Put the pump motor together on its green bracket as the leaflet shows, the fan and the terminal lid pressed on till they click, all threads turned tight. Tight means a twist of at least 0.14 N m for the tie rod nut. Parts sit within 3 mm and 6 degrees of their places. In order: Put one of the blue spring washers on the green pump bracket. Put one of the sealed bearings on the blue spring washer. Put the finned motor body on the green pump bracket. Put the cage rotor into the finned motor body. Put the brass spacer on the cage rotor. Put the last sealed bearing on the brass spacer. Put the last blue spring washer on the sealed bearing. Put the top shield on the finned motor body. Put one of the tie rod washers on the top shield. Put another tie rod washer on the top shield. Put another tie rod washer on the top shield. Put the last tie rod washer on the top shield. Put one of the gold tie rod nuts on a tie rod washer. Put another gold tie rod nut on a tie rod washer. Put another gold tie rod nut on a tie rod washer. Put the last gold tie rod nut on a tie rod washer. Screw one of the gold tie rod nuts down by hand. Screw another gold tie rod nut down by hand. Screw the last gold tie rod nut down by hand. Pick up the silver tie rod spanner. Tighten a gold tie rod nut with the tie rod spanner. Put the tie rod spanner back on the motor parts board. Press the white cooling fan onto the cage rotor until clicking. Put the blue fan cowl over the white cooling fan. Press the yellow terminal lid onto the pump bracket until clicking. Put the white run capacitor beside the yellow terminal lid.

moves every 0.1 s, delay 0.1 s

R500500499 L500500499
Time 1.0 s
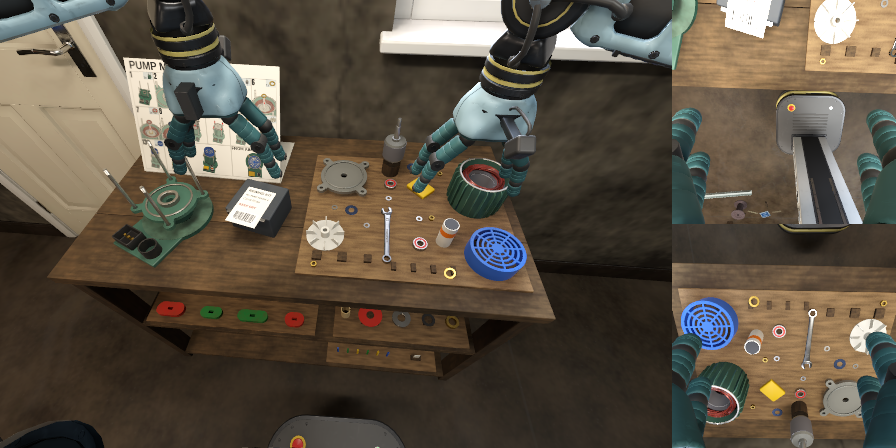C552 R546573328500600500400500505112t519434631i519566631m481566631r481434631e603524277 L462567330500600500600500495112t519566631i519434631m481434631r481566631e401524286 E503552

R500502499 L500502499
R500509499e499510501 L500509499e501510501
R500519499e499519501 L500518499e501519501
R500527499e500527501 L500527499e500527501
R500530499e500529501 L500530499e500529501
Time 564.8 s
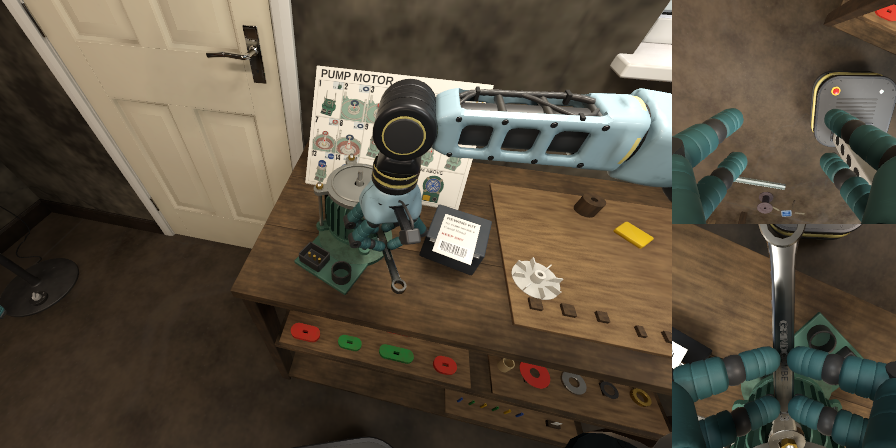C549 R519597324500600500402500483004t519490609i519510609m481510609r481490609e591539300 L393579279500600500599500513056t519536631i519464631m481463631r481536631e374558213 E493549

Ri498490492m498490492r498512491
R500500501i498490492m498490492r498512491
R499500503i498490492m498490492r498512491
R498500504500501500500i498490492m498490492r498511491
R497500503500502500500i498490492m498490492r498511491
R496500501500505500500i498490492m498489492r498511491
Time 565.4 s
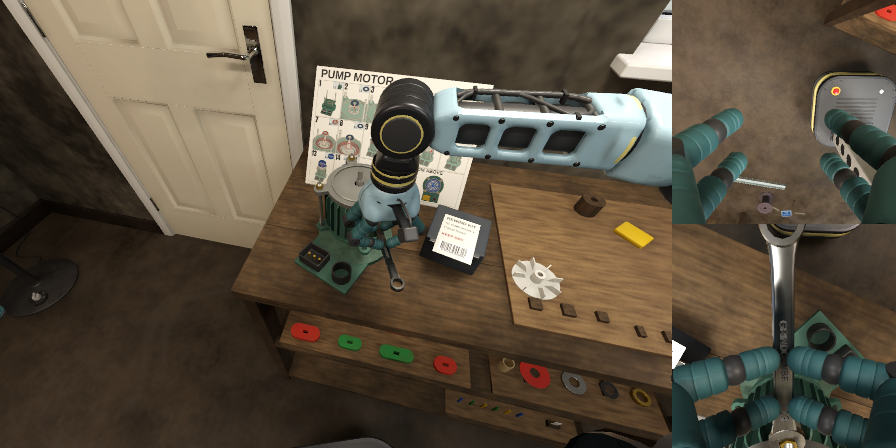C549 R518597325500600500401500483004t519490609i519510609m481510609r481490609e591539301 L393579279500600500599500513056t519536631i519464631m481463631r481536631e374558213 E493549

R495500500501508500500i498490492m498490492r498511491
R493499499501512500500i498490492m498490492r498512491e492495503
R491499498500517500500i498490492m498490492r498512491e491494503
R489499498500520500500i498490492m498490492r498512491
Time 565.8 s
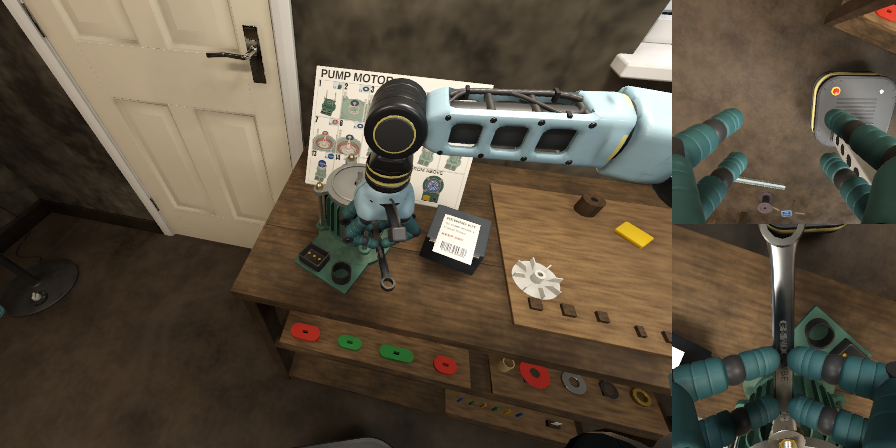C549 R516597326500600500400500493004t519490609i519510609m481510609r481490609e589539301 L393579279500600500599500513056t519536631i519464631m481463631r481536631e374558213 E493549

R488499499500522500500i498490492m498489492r498511490
R488499500500522500500i498490492m498489492r498511490
R487499501500522500500i498490492m498489492r498511490
R487499502501523500500i498490492m498489492r498511490
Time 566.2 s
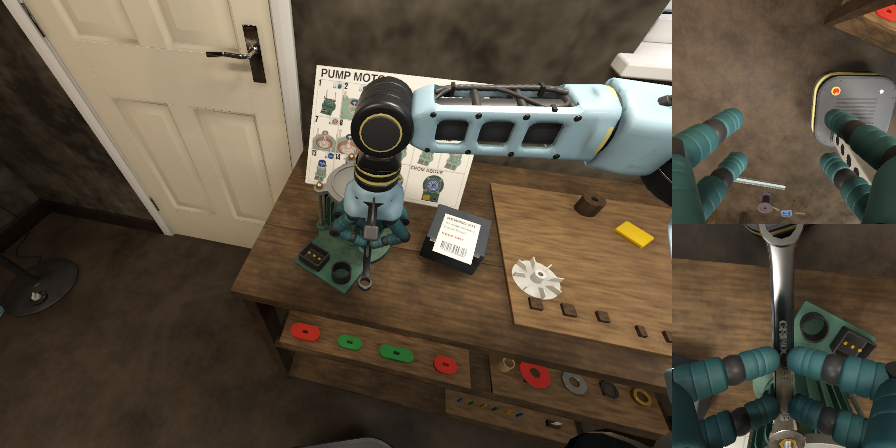C549 R512597325500600500401500516004t519490609i519510609m481510609r481490609e586537303 L393579279500600500599500513056t519536631i519464631m481463631r481536631e374558213 E493549

R488499502501523500500i498491492m498489492r498511490
R489499502501520501500i498491492m498490492r498512490
R491499502500517501500i498491492m498489492r498511490
R494499502500512501500i498491492m498489492r498511490
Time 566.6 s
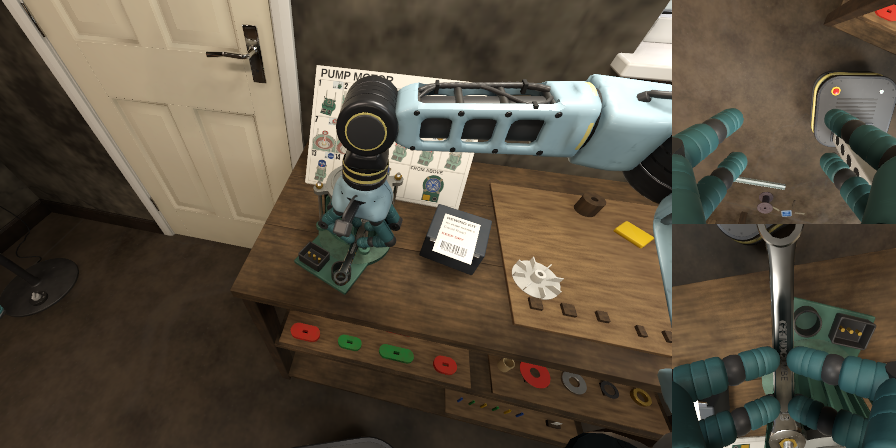C549 R509597326500600500408500539004t519490609i519510609m481510609r481490609e582536304 L393579279500600500599500513056t519536631i519464631m481463631r481536631e374558213 E493549

R496499501i498491492m498489492r498511490
Ri498491492m498489492r498511491
Ri498491492m498489492r498511491
Ri498491492m498489492r498511491
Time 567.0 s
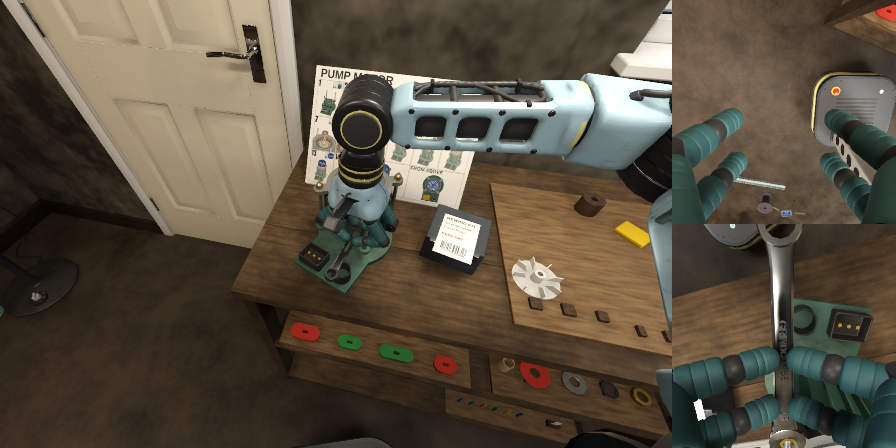C549 R507597327500600500411500546004t519490609i519510609m481510609r481490609e581537305 L393579279500600500599500513056t519536631i519464631m481463631r481536631e374558213 E493549

Ri498491492m498489492r498511491
R500499499i498491492m498489492r498511491
R502499498500496500500i498491492m498489492r498511491
R504499497500492500500i498491492m498489492r498511491
R504499497500491500500t500507494i498491492m498489492r498511491
R503499497i498491492m498489492r498511490
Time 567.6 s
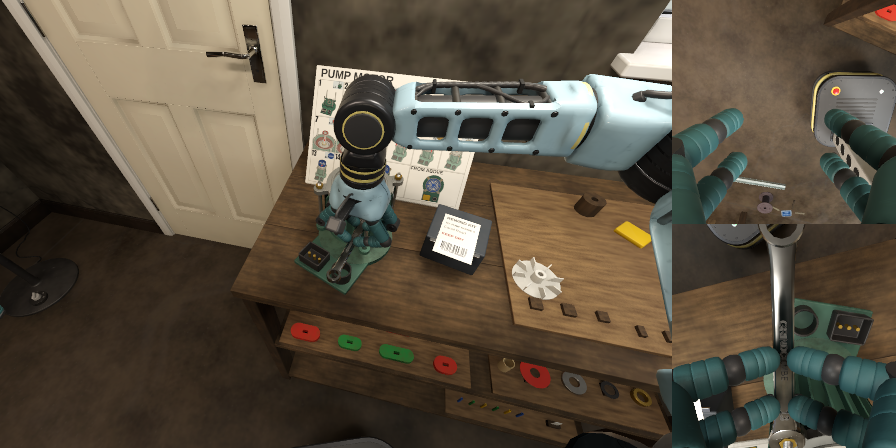C549 R508597327500600500409500542004t519490609i519510609m481510609r481490609e581537304 L393579279500600500599500513056t519536631i519464631m481463631r481536631e374558213 E493549

R502499496i498490492m498489492r498512490
R501500495i498490493m498489492r498512491e500496499
R500500493i498490493m498489492r498511491
R499499491i498490492m498489492r498511491
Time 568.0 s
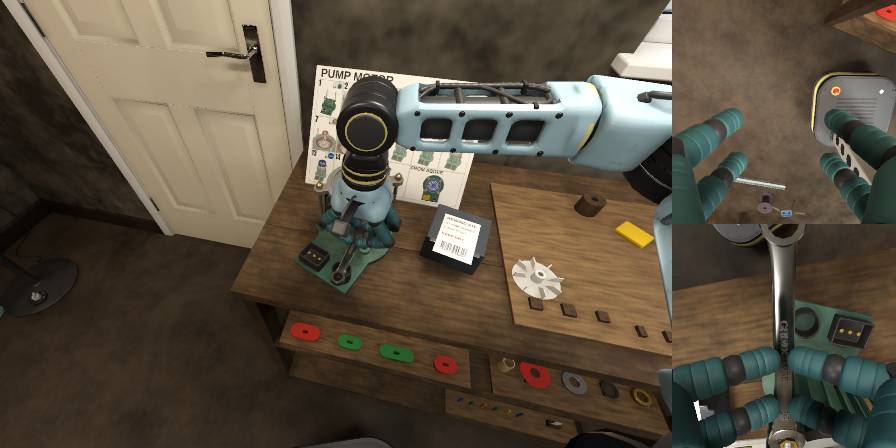C549 R509597326500600500408500538004t519490609i519510609m481510609r481490609e582537304 L393579279500600500599500513056t519536631i519464631m481463631r481536631e374558213 E493549

R499499489i498490492m498489491r498511491
R499499488i498490492m498489491r498511491
R499499489i498490492m498489491r498511491
R500498490t500507495i498490492m498489491r498511491
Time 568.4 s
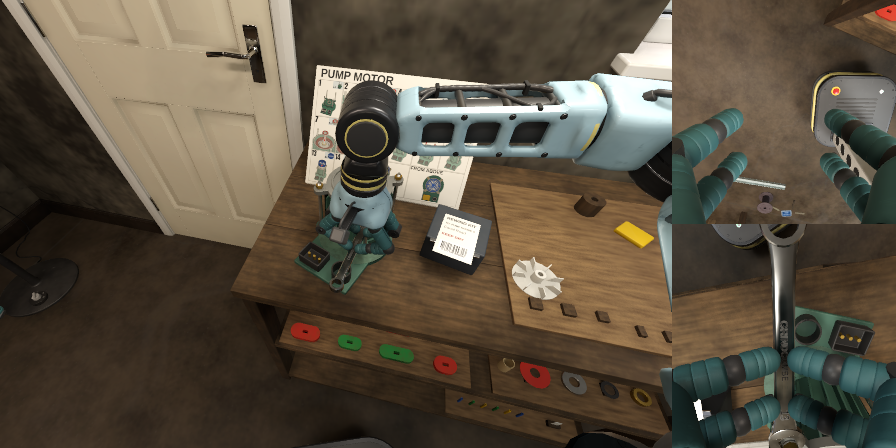C549 R508597323500600500408500538004t519490609i519510609m481510610r481490609e582536304 L393579279500600500599500513056t519536631i519464631m481463631r481536631e374558213 E493549

R501495492i498490492m498489491r498511491
R501491494i498490492m498489491r498511491
R501487496i498490492m498489491r498511491
R501485498i498490492m498489491r498511491
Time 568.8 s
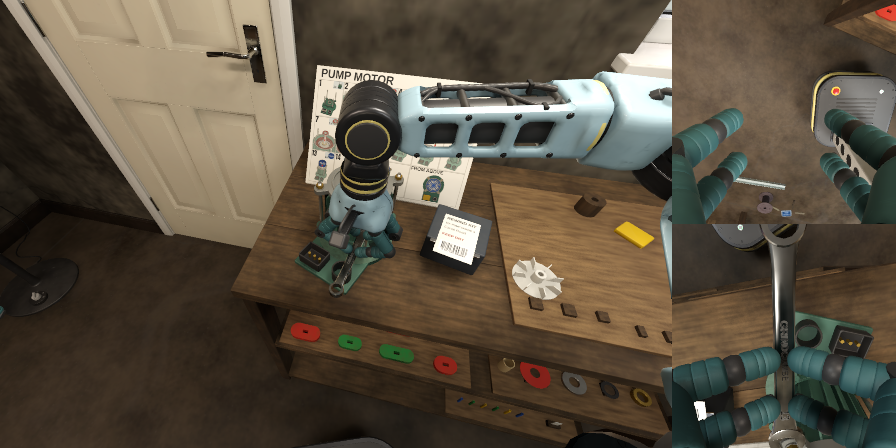C549 R508595320500600500408500538004t519490609i519510609m481510610r481490609e583535304 L393579279500600500599500513056t519536631i519464631m481463631r481536631e374558213 E493549

R501488499i498490492m498489491r498511491
R501493499i498490492m498489491r498511491
Ri498490492m498489491r498511491
Ri498490492m498489491r498511492
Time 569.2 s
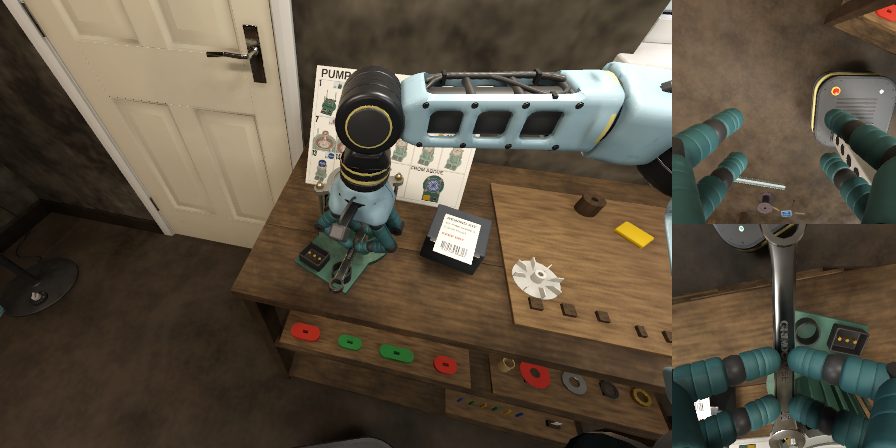C549 R508592320500600500407500538004t519490609i519510609m481510610r481490609e583534303 L393579279500600500599500513056t519536631i519464631m481463631r481536631e374558213 E493549

Ri498490492m498489491r498511492
Ri498490492m498489491r498511492
Ri498490492m498489491r498511492 E499500
Ri498490492m498489491r498511492 E485497
Ri498490492m498489491r498511492 E457492
Ri498490492m498489491r498511492 E422486
Ri498490492m498489491r498511492 E393481
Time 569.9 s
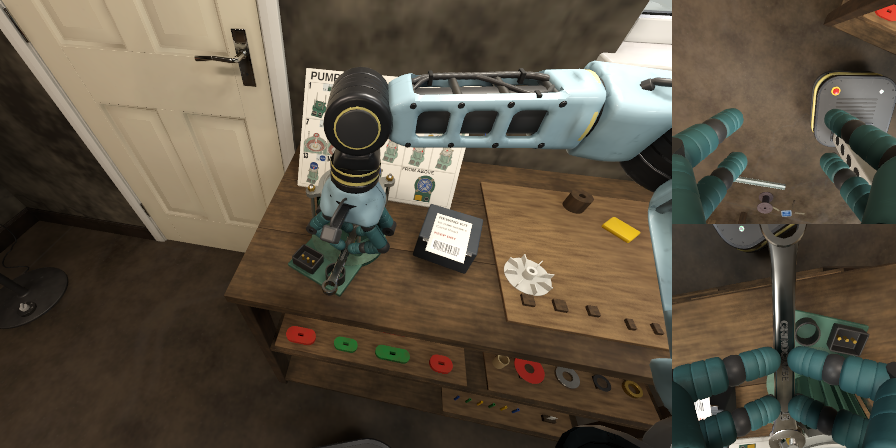C548 R503592320500600500405500532004t519490609i519510609m481510610r481490609e578534308 L390579273500600500598500519056t519536631i519464631m481463631r481536631e375558206 E490548

Ri498490492m498489491r498511492 E376478
Ri498490492m498488490r498511492 E376478
Rt500506496i498490492m498488490r498511492 E393481
Ri498490492m498488490r498511492 E425487
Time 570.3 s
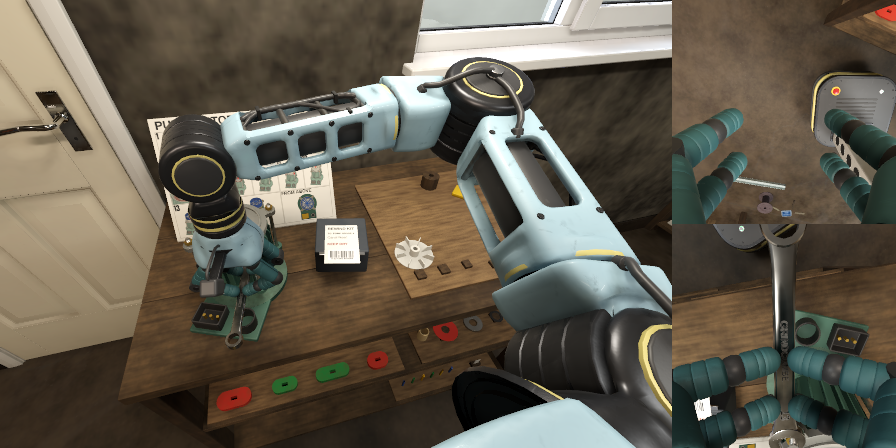C544 R465594313500600500400500491004t519490609i519510609m481510610r481490609e540536332 L382581223500600500582500557056t519536631i519464631m481463631r481536631e396560156 E466544

Ri498490492m498488490r498511492
Ri498490492m498488490r498511492
Ri498490492m498488490r498511492
Ri498490492m498488490r498511492
